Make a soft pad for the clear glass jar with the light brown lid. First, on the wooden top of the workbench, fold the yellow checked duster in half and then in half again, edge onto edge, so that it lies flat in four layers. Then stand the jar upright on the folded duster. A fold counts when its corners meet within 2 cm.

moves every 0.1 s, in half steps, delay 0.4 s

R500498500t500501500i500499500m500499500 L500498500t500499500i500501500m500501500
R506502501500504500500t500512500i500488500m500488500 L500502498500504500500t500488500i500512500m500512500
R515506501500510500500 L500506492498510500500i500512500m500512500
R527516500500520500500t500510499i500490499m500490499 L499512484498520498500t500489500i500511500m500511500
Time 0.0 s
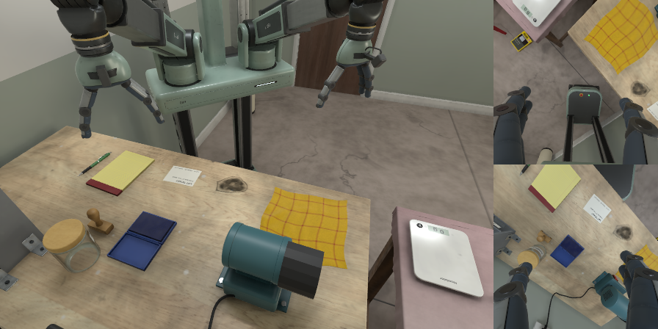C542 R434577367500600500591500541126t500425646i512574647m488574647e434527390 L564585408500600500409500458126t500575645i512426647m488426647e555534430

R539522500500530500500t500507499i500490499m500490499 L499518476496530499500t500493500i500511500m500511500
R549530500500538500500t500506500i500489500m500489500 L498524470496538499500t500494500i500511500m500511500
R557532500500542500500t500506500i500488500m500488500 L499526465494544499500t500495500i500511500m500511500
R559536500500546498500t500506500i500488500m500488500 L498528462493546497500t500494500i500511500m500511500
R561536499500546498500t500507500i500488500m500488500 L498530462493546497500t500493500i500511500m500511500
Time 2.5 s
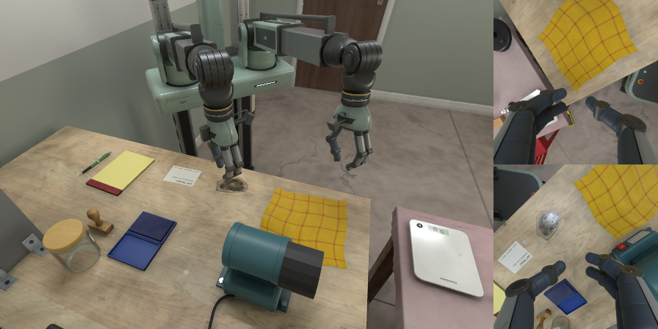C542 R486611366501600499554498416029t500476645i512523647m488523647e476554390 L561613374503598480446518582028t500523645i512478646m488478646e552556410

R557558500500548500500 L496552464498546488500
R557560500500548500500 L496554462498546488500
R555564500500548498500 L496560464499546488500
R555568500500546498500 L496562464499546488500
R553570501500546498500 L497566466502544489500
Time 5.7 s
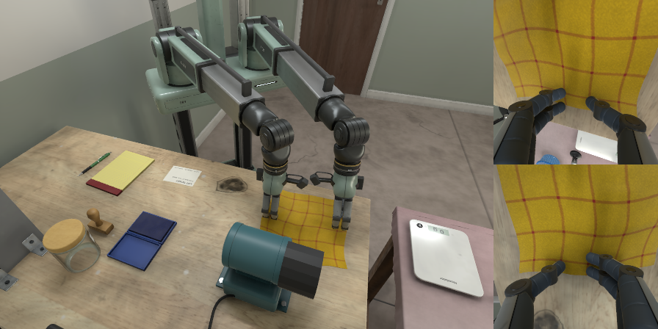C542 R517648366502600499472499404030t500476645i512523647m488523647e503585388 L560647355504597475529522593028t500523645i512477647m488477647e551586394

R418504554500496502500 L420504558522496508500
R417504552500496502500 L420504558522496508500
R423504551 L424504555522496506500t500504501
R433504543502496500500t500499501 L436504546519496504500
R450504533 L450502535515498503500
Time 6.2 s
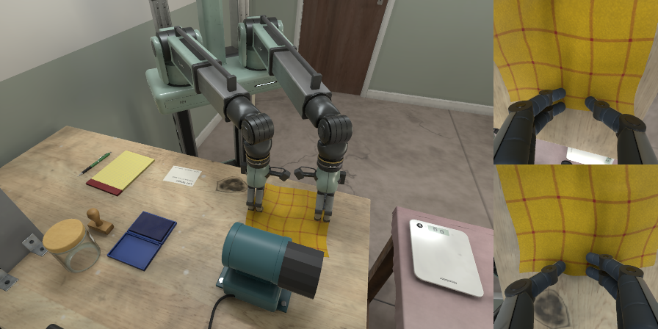C542 R507648372502600499474499403029t500476645i512523647m488522646e493585395 L550647362502599484526515595028t500522645i512477647m488477647e543586396

R470504521 L470502521509498504500
R484504510t500498501
hold
hold
Rm500502501 Lt500501500m500499500
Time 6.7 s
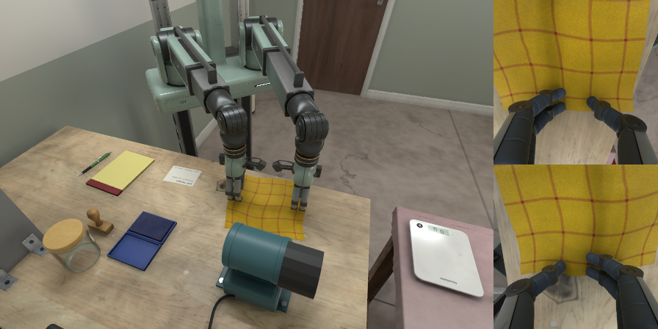C542 R492648382502600499477499403029t500477645i512523647m488523646e480585405 L536648373499600498523502597030t500525646i512477647m488477647e533585398

Rt500497501
R500496500 L500494500
R500486500 L500482498t500500501
R498474492t500498500 L498470490t500499500
R494464483t500500499m500501500 L495462478
R493466477498498502500t500501499m500499500 L494468471
R493478475 L493478469
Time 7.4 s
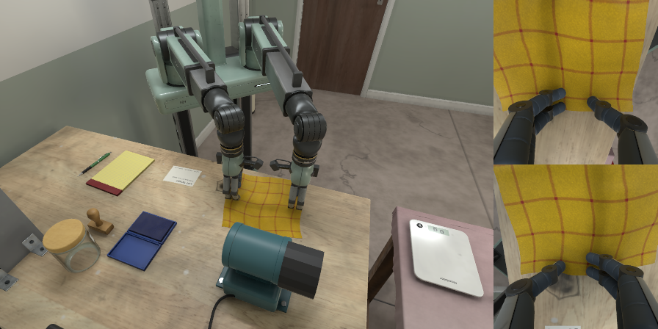C542 R490648383502600499477500403030t500475646i512523647m488523647e478585406 L534647374498600500523500597031t500526646i512477647m488477646e532585398

R496488480t500501500 L495488475500502500500
R498496488
hold
hold
R500498500
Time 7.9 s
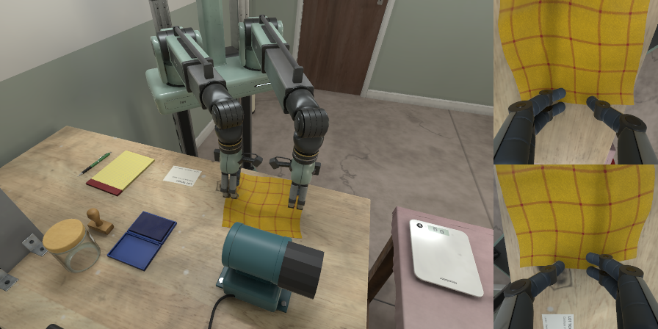C542 R489642379501600499478499403031t500475645i512523647m488523647e478581403 L533642369498600500523500597030t500525646i512477647m488477647e531581394

hold
R500500500 L500502502500498500500
R498512500502498500500 L501514506500496500500
R498522500502496500500 L502528510500494498500
R498530500502496500500 L502536510500494498500
R498530500 L502534508
R498524502 L499526504500498500500
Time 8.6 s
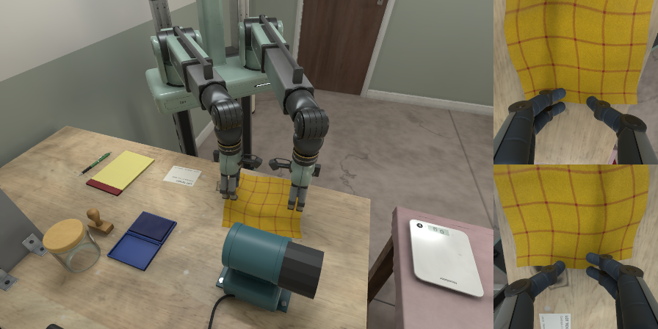C542 R489642378501600499478499403030t500476645i512523647m488523647e478580402 L532642368498600500523500597030t500525646i512477647m488477647e531580392

R500514502 L500516502
hold
hold
Rt500505500i500495500m500495500 Lt500495500i500505500m500504500
L498506500
